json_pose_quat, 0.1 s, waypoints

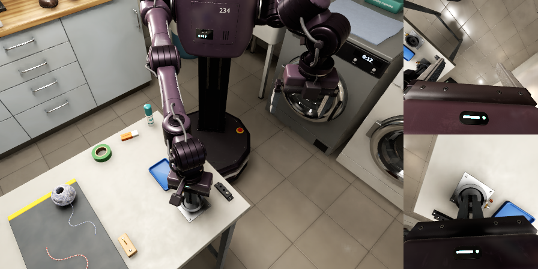R 715 -14 39, 7 2 -100, -14 -99 -3, 6. L 546 241 261, 0 0 -100, 0 100 0, 110. Camera 1044 45 763, -61 -6 -79, -10 100 0
{"right": {"position": [0.715, -0.014, 0.039], "rotation": [0.011, -0.997, 0.072, -0.035], "gripper": 0.006}, "left": {"position": [0.546, 0.241, 0.261], "rotation": [0.001, 0.000, -1.000, 0.000], "gripper": 0.110}}

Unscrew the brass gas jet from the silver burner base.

{"right": {"position": [0.713, -0.014, 0.038], "rotation": [0.011, -0.996, 0.078, -0.030], "gripper": 0.003}, "left": {"position": [0.546, 0.241, 0.262], "rotation": [0.000, 0.000, -1.000, 0.000]}}
